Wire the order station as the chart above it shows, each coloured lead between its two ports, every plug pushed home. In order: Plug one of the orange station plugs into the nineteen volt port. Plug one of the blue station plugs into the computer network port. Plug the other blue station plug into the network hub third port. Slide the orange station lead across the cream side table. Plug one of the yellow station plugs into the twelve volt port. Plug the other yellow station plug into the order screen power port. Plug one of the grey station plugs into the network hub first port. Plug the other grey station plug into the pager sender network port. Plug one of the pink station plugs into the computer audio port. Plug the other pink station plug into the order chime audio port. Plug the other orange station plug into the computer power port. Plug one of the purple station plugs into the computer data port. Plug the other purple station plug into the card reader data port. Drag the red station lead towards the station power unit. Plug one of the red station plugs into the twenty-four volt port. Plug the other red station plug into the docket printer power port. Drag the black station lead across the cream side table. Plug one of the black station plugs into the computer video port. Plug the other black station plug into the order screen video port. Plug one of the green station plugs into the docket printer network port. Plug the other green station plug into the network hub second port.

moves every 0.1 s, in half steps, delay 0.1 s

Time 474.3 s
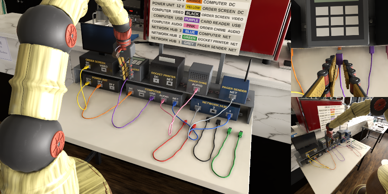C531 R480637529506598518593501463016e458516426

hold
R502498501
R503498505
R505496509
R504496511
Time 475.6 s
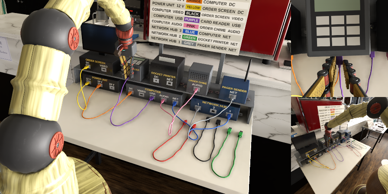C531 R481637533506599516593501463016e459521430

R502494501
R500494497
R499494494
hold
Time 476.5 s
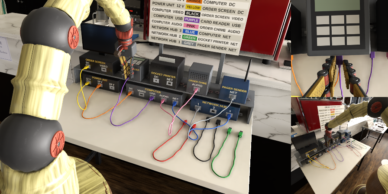C531 R481638533506598518593501464016e459519428

R503496503
R503496505
R505496507
R504496508
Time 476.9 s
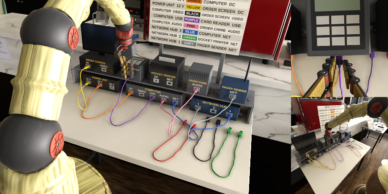C531 R481637533506598517593501463016e459520429

hold
hold
R502496501
R500496497
R499496494
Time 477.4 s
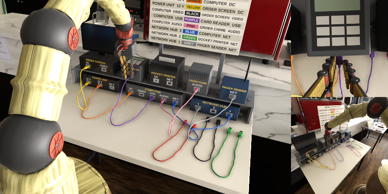C531 R481637533506598517593501463016e459520430

hold
hold
R499496494500500500511
hold
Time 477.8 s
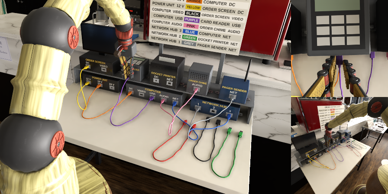C531 R481638533506598518593501464016e459519429

hold
hold
hold
hold
R500494497
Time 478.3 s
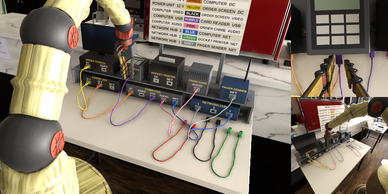C531 R481637533506598518593501464026e459519428

R499480489
R503462474
R513454443500502500500
R524460414497504500503
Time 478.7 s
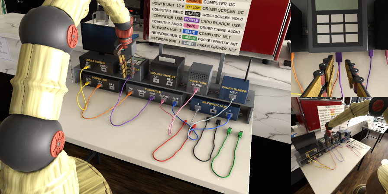C531 R481635531506598518593501464027e459516426

R535476394496506502500
R542490389495506503500
R543498388495508503500
R545500386493508502500
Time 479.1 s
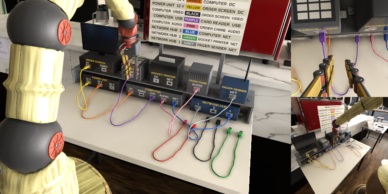C531 R488629512506598516592501460029e460505413

R545498386493510502500
R545498386492510504500
R545496386492510504500
R545498386492510504500
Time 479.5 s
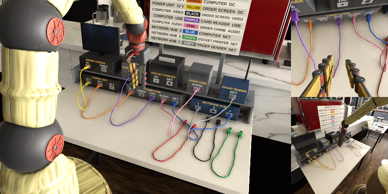C531 R496629489505599513589502455030e463498400

R545498386492510504500
R543498385492510504500
R543498385493510502500
R545498386493510502500
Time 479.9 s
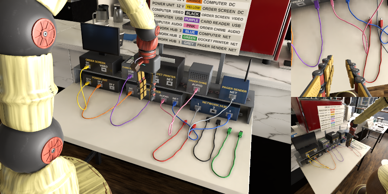C531 R505630467502600508586502449030e465493389

R545508389492510501500
R541526397490510502500
R531558419492508504500
R522584445493508502500
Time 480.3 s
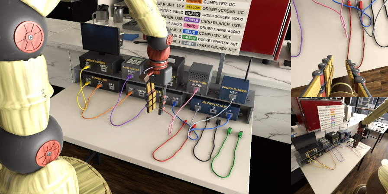C531 R514632445501600504582501443030e468491380

R510600472494506501500
R503596490497506500500
R501574496
R500548497498502499500
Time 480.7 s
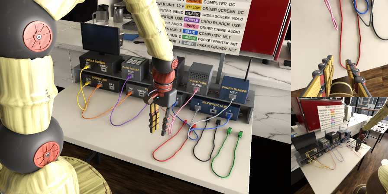C531 R517651438499600500579501439030e476498387

R500522497
hold
R501496498
hold
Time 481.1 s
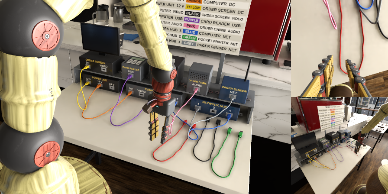C531 R517658438500600499579500438030e479502391

R500496497500500500484
hold
hold
hold
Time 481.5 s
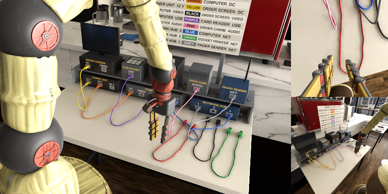C531 R517657437500600499579500438029e479502391

hold
hold
R500500497
R501512496502502501500
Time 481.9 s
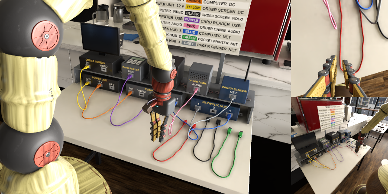C531 R517657437500600499579500438014e479502391

R501528496502504501500
R503542497500506500500
R501546498500506500500
R500536497
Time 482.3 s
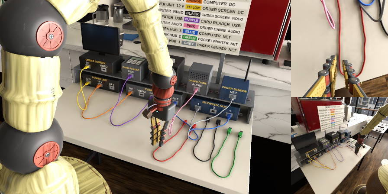C531 R517664437499600499577500436014e482505393

R498522496
R500508497501500498500
hold
hold
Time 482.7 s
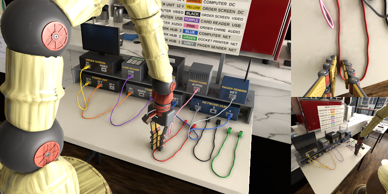C531 R517669437499600500576500435014e484508396

R500500497500500500493
R500500497500500500493
R500500497500500500493
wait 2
R500498497500500500489
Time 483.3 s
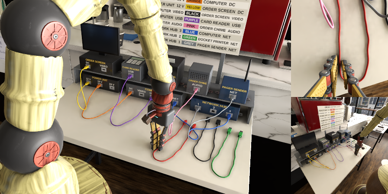C531 R517669437500600500576500435007e484509396

hold
hold
hold
hold
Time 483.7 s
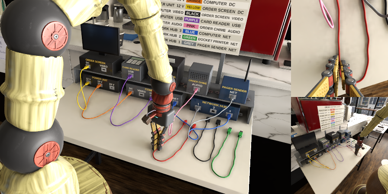C531 R517669437500600500576500435003e484509396

hold
hold
R498478490
R494458485
R491434477500498500500
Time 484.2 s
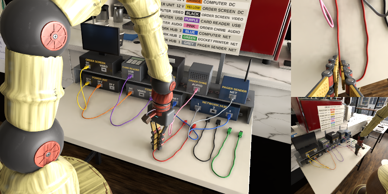C531 R517667437500600500576500435003e483508395

R487422471500496500500
R487412469500496500500
R487412469499496502500
R482414472499496502500
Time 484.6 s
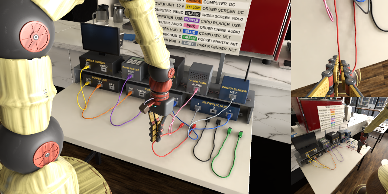C531 R514651431500600501578500437003e476498385

R471420479499496502500
R451436490497496500500
R434458505497494500500
R424490520499494502500
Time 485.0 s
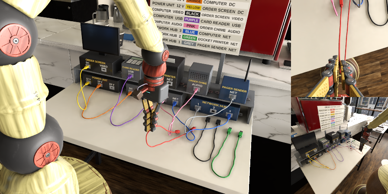C531 R507637428500600500579500439003e465489374

R420514530500494503500
R422528534500494503500
R424532536502494501500
R424532536502494501500
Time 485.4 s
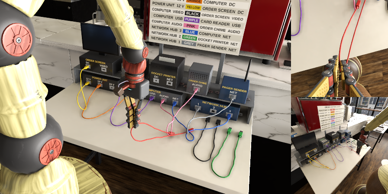C531 R491640435500600499582499443003e459489376

R423532537503494503500
R423532537502494504500
R424534536502494504500
R424534536502494501500
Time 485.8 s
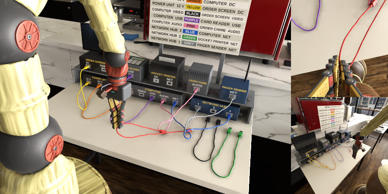C531 R475647442500600499584499446003e456492383

R422532534502494501500
R422532534502494501500
R422532534
R422532534502496501500
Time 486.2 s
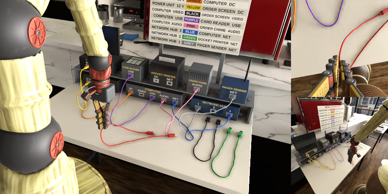C531 R460654450501600499586499450003e451496392

R422530534503494503500
R421530533
R421532533500496503500
R424532533500496503500
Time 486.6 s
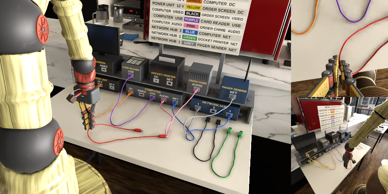C531 R444661457501600499588499452003e444501401

R428530531
R441522524503498503500
R459514515502498501500
R478506508
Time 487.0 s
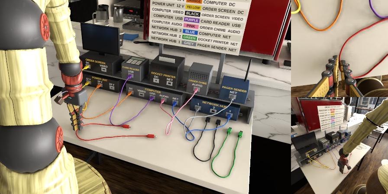C531 R431666463500600499589500454003e437507408

hold
hold
hold
R486496504
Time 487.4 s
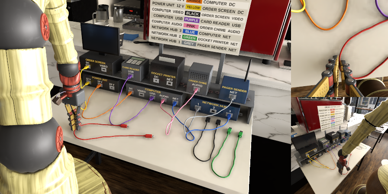C531 R429667464500600499589500454003e436508410

R473496511
R455496520
R441498524
R433496528
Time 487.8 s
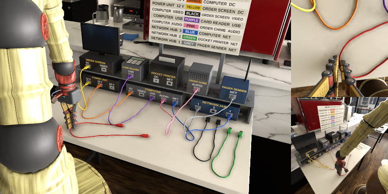C531 R423667467500600499589500454003e433509411

R433494528
R437494529
R443496525
R453498519
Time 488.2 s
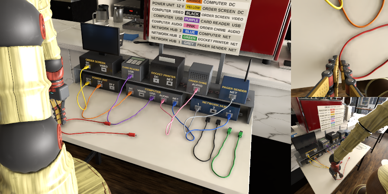C531 R410667473500600499589499454003e426512414

R469496513
R485496503
hold
hold
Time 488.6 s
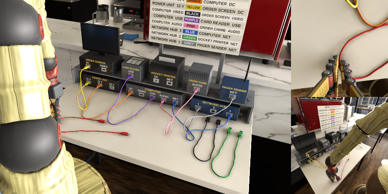C531 R404667476500600499589500454003e422513415

hold
R501496498500500500513
hold
hold
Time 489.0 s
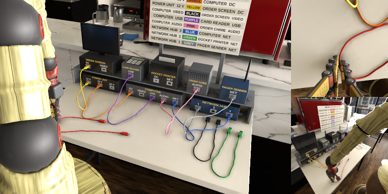C531 R404667476500600499589500454003e422513415

hold
hold
hold
R500494497
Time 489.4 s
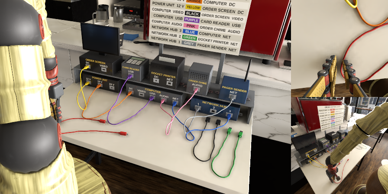C531 R404667476500600499589500454016e422513415

R499478494
R502458491
R512446492501510498500
R522446492503520497520
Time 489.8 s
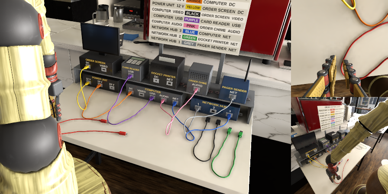C531 R404662475500600500589500454016e423511413

R535456495501530496500
R543466502502536494500
R547480503502540494500
R544486503502540494500
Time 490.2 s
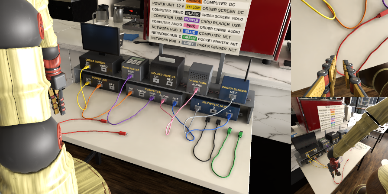C531 R412654475503600501576498435017e426505408

R541492503502540494500
R541494503502538494500
R540496505502538494500
R539496503502538494500
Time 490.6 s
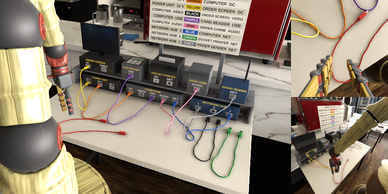C531 R420653476506600501556497417036e429505407

R539496503502540494500
R540496502502540494500
R540496502504538493500
R540498502504538493500
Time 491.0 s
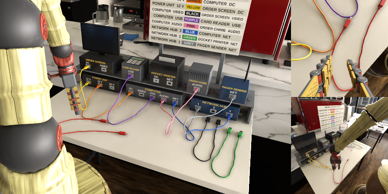C531 R428653477510599500530497405036e432505408

R539498503502538494500
R541496503502540494500
R546496504502540494500
R546498504502538494500
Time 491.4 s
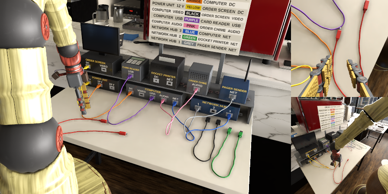C531 R437653478514599498502497400036e435506410

R549502504502536494500
R546504504502532494500
R537510502502524494500
R523512501501516496500
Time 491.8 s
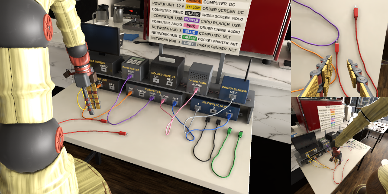C531 R446655480517598495478499402036e438508412

R511508499
hold
hold
hold
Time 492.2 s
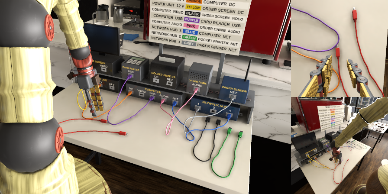C531 R449657480518598494473499404036e439509414

R507508498500500500482
R517524498
R520540498500498500500
R515544497
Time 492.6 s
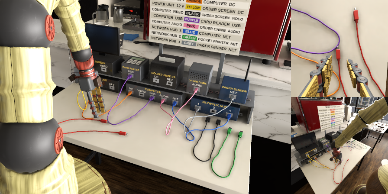C531 R451660480518598494473499404036e440511415

R508536496503498500500
R503522497
R500508497
R500500497
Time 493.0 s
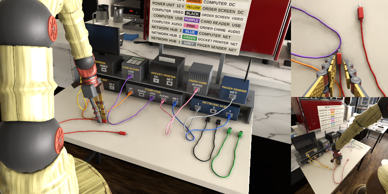C531 R452667480518598495474499403018e441515419

Re499498523
R501496498500500500482
hold
R500498497
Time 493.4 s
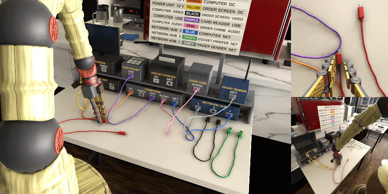C531 R452667480518598495474499403018e441515420

hold
hold
hold
hold
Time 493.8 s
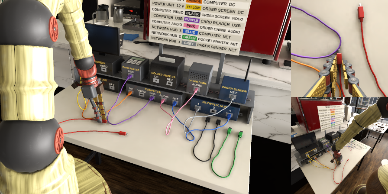C531 R452667480518598495474499403012e441515420

hold
hold
hold
R500478500
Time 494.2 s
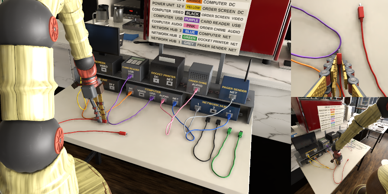C531 R452667480518598495474499403011e441515420

R499458504500496500500
R499440520500486500500
R499440533500474500500
R499452548500464500500
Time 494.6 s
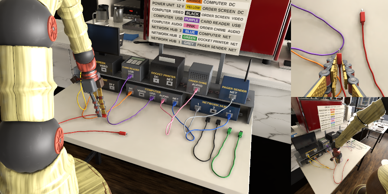C531 R452659483518598496481500402011e441511417

R498472553500462500500
R499486554500462500500
R499494551500460500500
R500496550501460498500
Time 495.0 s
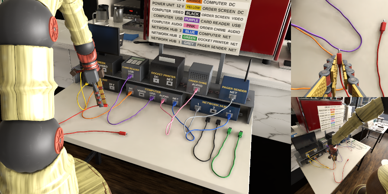C531 R452655494518598500507499400011e441511418

R500498547503460500500
R500500544503460500500
R500498544502462501500
R500500544500462500500
